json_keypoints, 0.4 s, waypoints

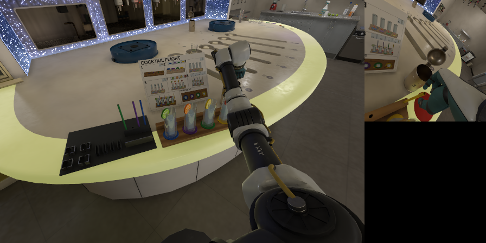R 515 -690 201, 1 -3 -100, 51 -86 3, 13, tips 15 28 124, 15 67 125, 6 43 71, -10 41 63, -22 40 58. Base. Head -35 41. Camera 65 -55 595, 60 -43 -67, -58 -81 0
{"arm": {"points": [513.8, -686.9, 321.4, 506.7, -676.1, 201.0, 523.3, -704.2, 201.9], "thumb": [15.0, 27.6, 124.1], "index": [15.1, 66.9, 125.4], "middle": [6.2, 43.4, 70.6], "ring": [-9.8, 41.4, 63.4], "little": [-21.9, 39.7, 57.7]}, "base": [0.0, 0.0, 0.000], "head": [-0.619, 0.722]}

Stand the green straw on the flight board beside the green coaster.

{"arm": {"points": [518.5, -666.4, 349.9, 511.9, -655.0, 229.6, 529.0, -682.4, 230.4], "thumb": [15.0, 27.7, 124.1], "index": [15.2, 66.8, 125.3], "middle": [6.2, 43.3, 73.5], "ring": [-9.8, 40.3, 65.5], "little": [-21.3, 38.7, 59.3]}, "base": [0.0, 0.1, 0.000], "head": [-0.617, 0.722]}
